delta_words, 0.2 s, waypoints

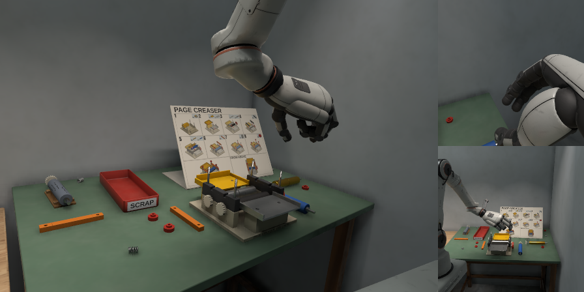R 211 90 673, 22 76 61, 97 -22 -8, 41, tips 21 35 177, 33 97 178, 9 98 178, -14 57 94, -31 55 85. Base. Camera 335, 2 20 98, 100 -8 0

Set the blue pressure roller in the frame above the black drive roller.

R right 0 tipaway 0 open 1t500499500i500500500m500500500r500500500l500500500 B515482500
